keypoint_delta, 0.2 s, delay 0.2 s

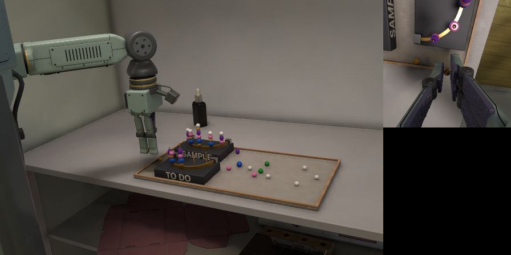R -129 355 950, 0 100 0, -35 0 -94, 10. Base. Camera 431, -3 32 95, 100 8 0

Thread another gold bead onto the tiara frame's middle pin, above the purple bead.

R553456465501500495501500505 B500500500
